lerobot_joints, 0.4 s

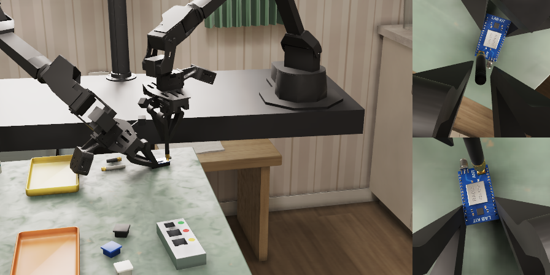R joints 48 53 61 46 53 91, 379 66 811, -22 62 -75, 93 37 3, 24. L joints 50 31 81 -1 68 162, 371 103 864, 0 2 -100, -93 -38 -1, 16. Camera 1590 52 1331, -93 10 -36, 11 99 -1
{"right_j1.pos": 48.3, "right_j2.pos": 53.5, "right_j3.pos": 61.4, "right_j4.pos": 46.3, "right_j5.pos": 53.1, "right_j6.pos": 91.1, "right_grip.pos": 37, "left_j1.pos": 50.0, "left_j2.pos": 31.5, "left_j3.pos": 81.4, "left_j4.pos": -0.7, "left_j5.pos": 67.8, "left_j6.pos": 162.4, "left_grip.pos": 24}

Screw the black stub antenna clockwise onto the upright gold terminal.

{"right_j1.pos": 48.3, "right_j2.pos": 53.5, "right_j3.pos": 61.4, "right_j4.pos": 46.3, "right_j5.pos": 53.1, "right_j6.pos": 91.1, "right_grip.pos": 30, "left_j1.pos": 50.0, "left_j2.pos": 31.5, "left_j3.pos": 81.4, "left_j4.pos": -0.8, "left_j5.pos": 67.8, "left_j6.pos": 164.4, "left_grip.pos": 4}
